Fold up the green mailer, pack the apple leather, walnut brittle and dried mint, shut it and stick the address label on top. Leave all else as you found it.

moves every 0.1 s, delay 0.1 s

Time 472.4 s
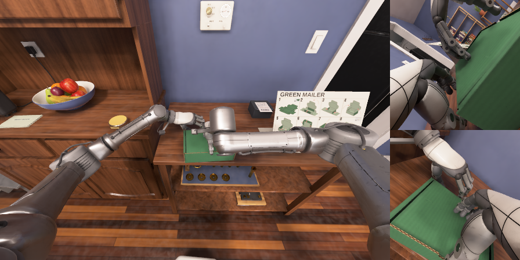C542 R512614357500600497493503600097t510495634i525608635m506609635r489608631e601567309 L499623392546584529411545510053t513483634i525414635m506415635r489414631e398593310

R502470498506496502500i500497500m500499500r500498500 L476473495495495509500t500499500i500502500m500502500r500502500
R505473499511494504500t501503499i500494500m499495499r500494500 L482474490493494512500t501495500i500505500m500505500r500505500
R508481501514493505500t501507500i500491500m499491499r500491500 L485476489492493513500t501492500i500508500m500508500r500508500
R511487503516492505500t502509500i500490500m500490500r500490500 L485477488492493513500t502489500i500510500m500510500r500510500
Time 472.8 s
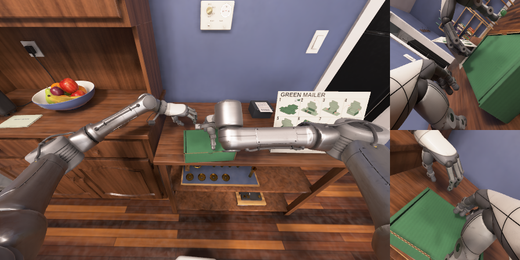C542 R513604357497600505488495599094t510496634i525604635m507609636r489606631e605563307 L487610390535590526407536503050t513482634i525416635m506417635r489416631e389581310

R512489504516491505500t502510500i500490500m500489500r500489500 L485478487492493513500t500497500i500502500m500501500r500505500
R513491505516491506500t502511500i500490500m500489500r500489500e525513478 L485478486492493513500t501485497i500508498m500504499r500505500
R514492505517492506500t502511500i500489500m500489500r500489500e523515477 L486479487493493513500t500501500i500502500m500502500r500501500
R515494506517492506500t502511500i500489500m500489500r500489500 L492486491495496508500t500499500i500503500m500504500r500502500
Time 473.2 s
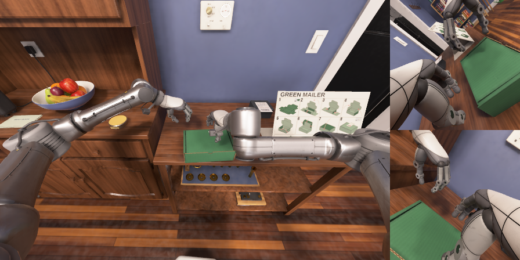C542 R517598361488596526478472593069t512508634i525592635m506596635r489592631e616567299 L480601385516597518402518490033t515473633i525424635m506423635r489425631e384568311

R515495506517491506500t502510500i500489500m500489500r500489500 L497495496t500495499i500503500m500502500
R516496507517491506500t502509500i500493500m500489500r500494500 Lt502478494i499512497m500506498
R516496508517492506500t501508500i500495500m500489500r500495500 Lt500501501i500500501m500501500
R515496507517492506500t500502500i500496500m500495500r500497500 Lt499499500i500501500m500502500
